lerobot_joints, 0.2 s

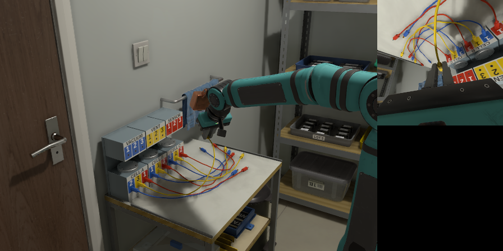R joints 2 -7 115 -10 40 16, 687 -46 199, 53 -13 -84, 22 97 -1, 12. Base. Camera -283 763 769, 74 -55 -39, -61 -79 -2
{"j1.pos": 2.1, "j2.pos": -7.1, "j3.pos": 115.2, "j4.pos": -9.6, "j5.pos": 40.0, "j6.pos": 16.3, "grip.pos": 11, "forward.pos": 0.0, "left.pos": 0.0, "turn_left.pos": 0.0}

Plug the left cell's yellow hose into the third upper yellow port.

{"j1.pos": 1.3, "j2.pos": -6.1, "j3.pos": 114.0, "j4.pos": 0.1, "j5.pos": 39.3, "j6.pos": -0.8, "grip.pos": 0, "forward.pos": 0.1, "left.pos": 0.1, "turn_left.pos": 0.0}
